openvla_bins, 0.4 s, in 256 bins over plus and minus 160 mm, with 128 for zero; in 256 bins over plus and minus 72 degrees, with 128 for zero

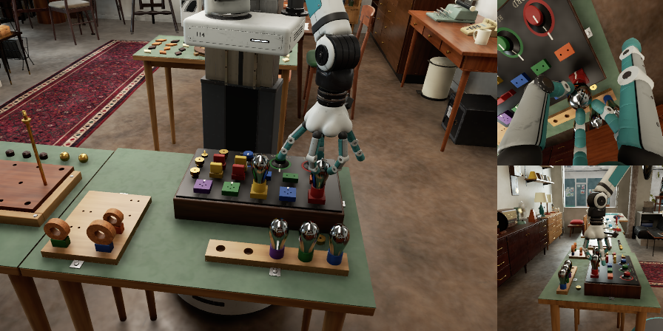R 169 -6 893, -2 86 51, -1 51 -86, 41, tips 0 -29 145, 96 -31 143, 16 23 147, -17 24 146, -90 -29 145. Base. Camera 633, 3 -85 -53

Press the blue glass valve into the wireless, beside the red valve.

131 109 98 129 112 118 75 128 128 129 136 126 123 128 128 128 128 128 128 117 125 122 128 128 128
